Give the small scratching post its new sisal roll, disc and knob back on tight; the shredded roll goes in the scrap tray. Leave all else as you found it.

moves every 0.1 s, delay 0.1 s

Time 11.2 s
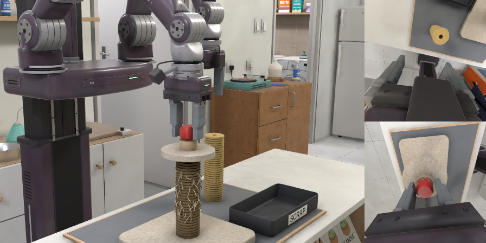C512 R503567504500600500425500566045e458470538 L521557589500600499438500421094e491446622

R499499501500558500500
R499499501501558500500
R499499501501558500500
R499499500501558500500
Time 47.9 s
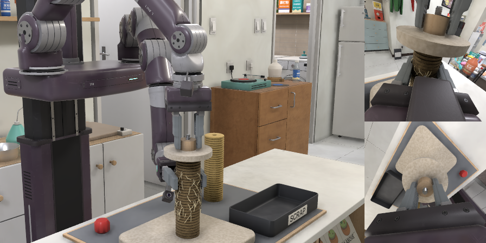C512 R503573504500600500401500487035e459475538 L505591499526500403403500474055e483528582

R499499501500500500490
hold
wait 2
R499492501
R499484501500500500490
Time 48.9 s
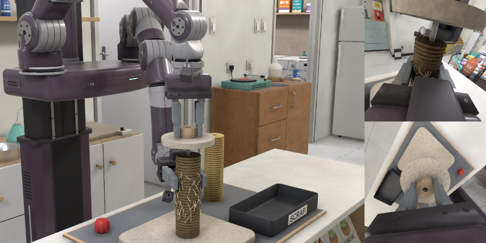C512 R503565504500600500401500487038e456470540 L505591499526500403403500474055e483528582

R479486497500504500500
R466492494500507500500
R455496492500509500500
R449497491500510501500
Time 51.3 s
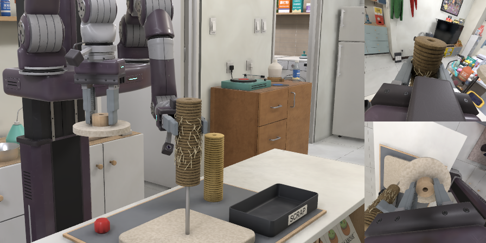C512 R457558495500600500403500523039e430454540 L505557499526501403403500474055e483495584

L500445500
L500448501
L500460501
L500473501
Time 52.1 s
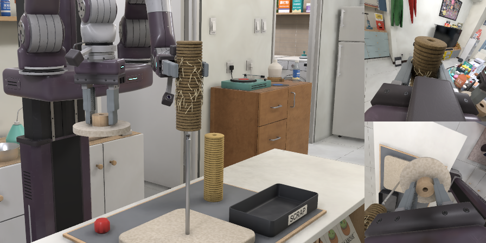C512 R457558495500600500403500523039e430454540 L505529499526500403403500474055e480472593

hold
hold
hold
L499498502
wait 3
L506499506503499498500
L513500510507498495500
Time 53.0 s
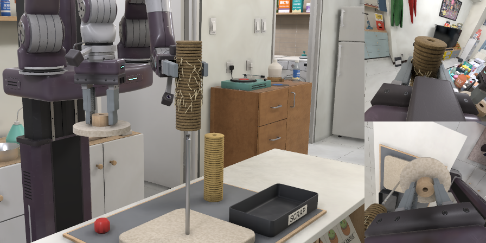C512 R457558495500600500403500523039e430454540 L505529499526500403403500474055e480472593

L521502514511496493500
L526504516513496491500
L527509517516496491500
L526511517516497491500
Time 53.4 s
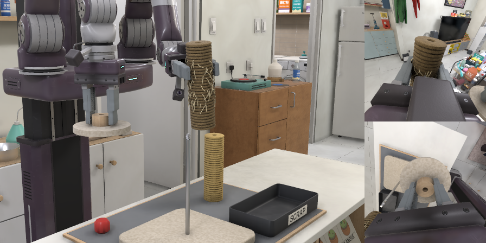C512 R457558495500600500403500523039e430454540 L513530504531511405405513471055e483467596

L525514517516497491500
L525516516516498491500
L524520516517499492500
L523523517517500493500
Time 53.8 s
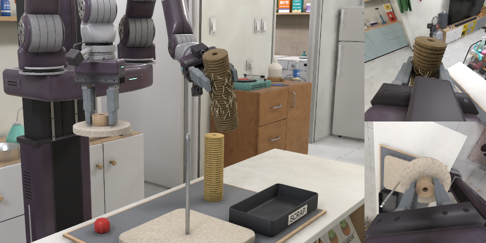C512 R457558495500600500403500523039e430454540 L524536510537528411409533473055e487465599

L522524516517500493500
L522525516518501493500
L521526516518502494500
L520526516518503494500
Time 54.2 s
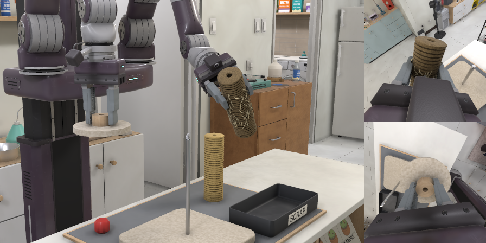C512 R457558495500600500403500523039e430454540 L534547515540546421414548484055e491466600

L520526516518504495500
L519527516518504496500
L519527516517505496500
L518527515517506497500
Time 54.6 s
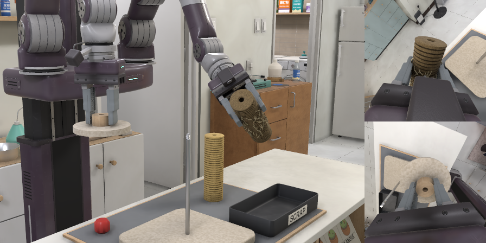C512 R457558495500600500403500523039e430454540 L543559521540562433417556502055e497470599

L517527515517507498500
L516527514517507498500
L515528514517508498500
L514529513516509499500
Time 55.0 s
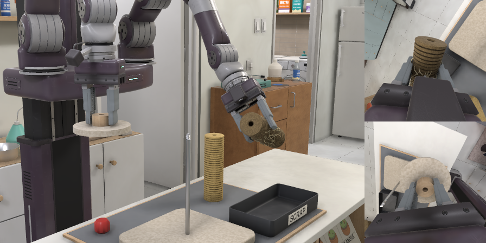C512 R458558495500600500403500523039e430454540 L550571527537576446421556525055e502476597

L512529513515510501500
L511529512515510501500
L509530510515511501500
L507531510514512502500
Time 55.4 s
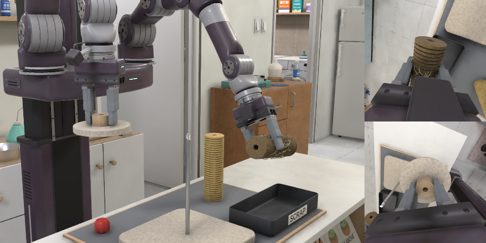C512 R458558495500600500403500523039e430454540 L555584531529587460426547548055e508486594

L504531508513513503500
L501531506512513503500
L500528504510511502500
L499523503507508502500
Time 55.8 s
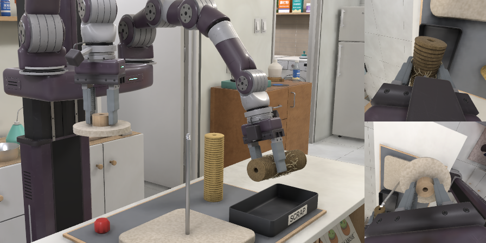C512 R458558495500600500403500523039e430453540 L557598533519595474435532569055e512501592

L499519502504505501500
L499516502
L499509502
hold
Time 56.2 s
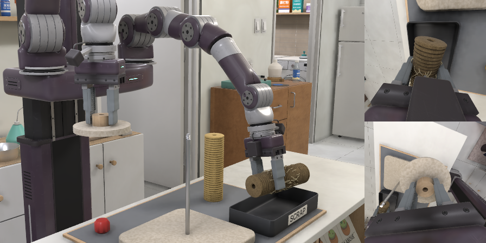C512 R458558495500600500403500523039e430453540 L557608534516597480441526576055e513512591

hold
hold
hold
L500505500
L500514500500500499500
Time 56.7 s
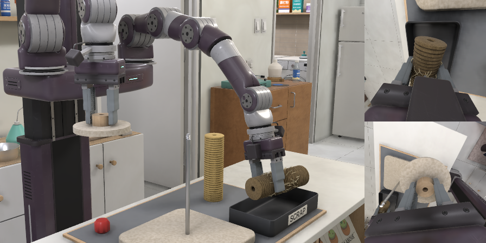C512 R457558495500600500403500523039e430453540 L557609534516597479440526576055e513513591

L501524500
L501528500499500499500
L500524501
L499516501499500499500
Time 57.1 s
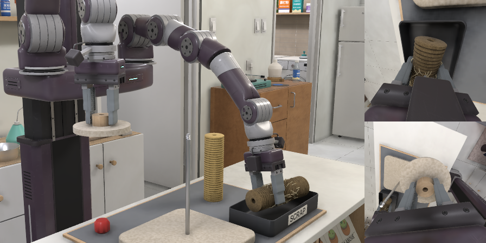C512 R458558495500600500403500523039e430453540 L558618533516597480441526576055e513524591

L500509501
L499507502
L499504502
hold
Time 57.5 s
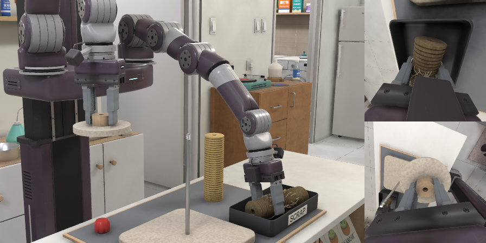C512 R457558495500600500403500523039e430453540 L558624533517596479441527576055e512531592

L500498501
hold
hold
L499499502499500500515
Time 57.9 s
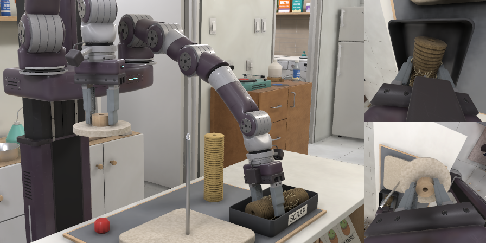C512 R458558495500600500403500523039e430453540 L558624533517596479441527576055e512532592

hold
hold
hold
L499497502
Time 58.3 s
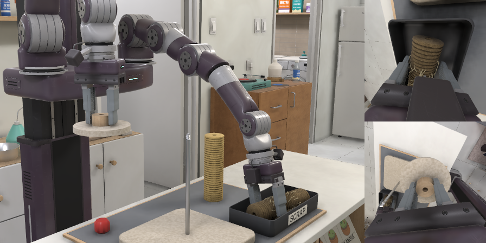C512 R457558495500600500403500523039e430454540 L558624533517596478441528576070e512531592

L499491502
L499481502
L498466503499498499500
L496454505497496499500
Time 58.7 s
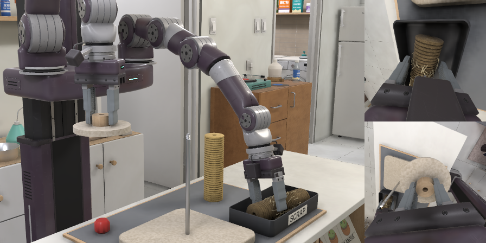C512 R458558495500600500403500523039e430454540 L558619534517596478441528575070e512526591

L495452507493492498500
L494456508490488497500
L494460508488487497500
L494463508488487498500
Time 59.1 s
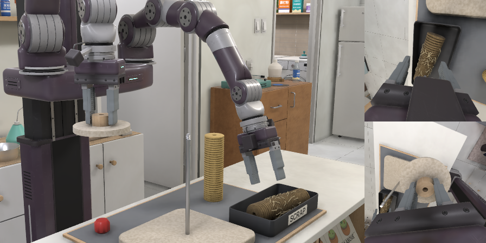C512 R457558495500600500403500523039e430454540 L556601536524592469433539563070e512501592

L494464508487487499500
L494465508487487499500
L494466509486487499500e491468511
L493467509486488499500
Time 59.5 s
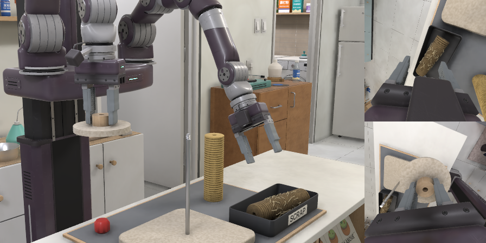C512 R457558495500600500403500523039e430454540 L554586539533584458424551541070e508485597

L491468509485489500500
L491471511485489500500
L491471512485489500500
L490473512485489501520
